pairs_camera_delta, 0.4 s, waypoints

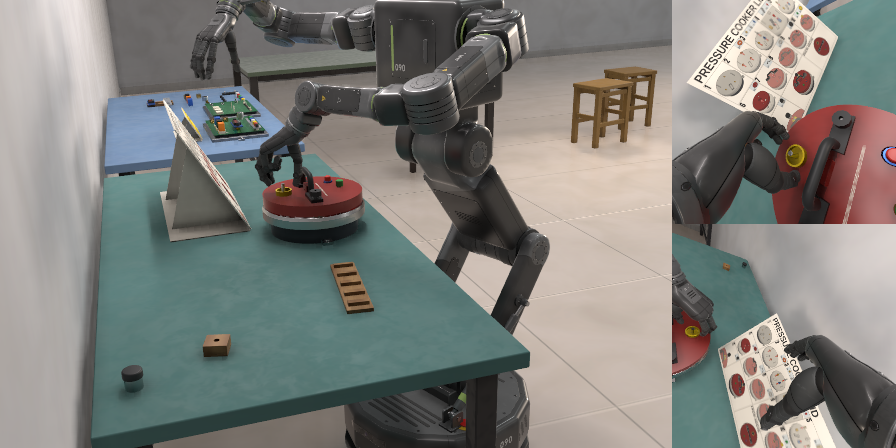R -283 -381 1835, 5 94 34, -53 31 -79, 96, tips 15 -12 123, 21 106 124, 4 106 125, -13 107 122, -28 104 102. L -124 -102 1714, 5 94 34, 92 9 -38, 51, tips 15 -14 125, 23 -80 126, 7 -80 126, -10 -40 65, -21 -38 58. Base. Camera 609, -5 -94 -34

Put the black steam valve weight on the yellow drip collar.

R: position x=+0 y=+0 z=+0 thumb thumb_x=+0 thumb_y=+0 thumb_z=+0 index index_x=+0 index_y=+0 index_z=+0 middle middle_x=+0 middle_y=+0 middle_z=+0 ring ring_x=+0 ring_y=+0 ring_z=+0 little little_x=+0 little_y=+0 little_z=+0 | L: position x=+50 y=+5 z=-131 rotation rx=-0.5 ry=-7.7 rz=-2.8 grip=+1 thumb thumb_x=+0 thumb_y=+0 thumb_z=+0 index index_x=+0 index_y=+0 index_z=+0 middle middle_x=+0 middle_y=+0 middle_z=+0 ring ring_x=+0 ring_y=+0 ring_z=+1 little little_x=+0 little_y=-1 little_z=+2 | base forward=+0 left=+0 turn_left=+0.0
